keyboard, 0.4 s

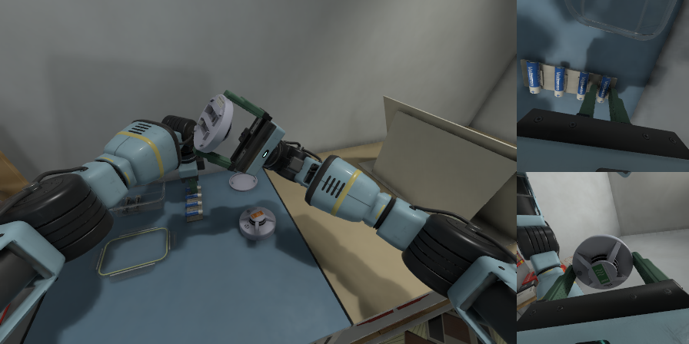R -73 153 331, -73 -61 -32, 55 -79 25, 99. L -209 448 508, -3 100 9, -27 -9 96, 23. Base. Camera 472, 0 61 79, 100 0 0

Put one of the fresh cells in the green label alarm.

R> x10 L> q1 x23
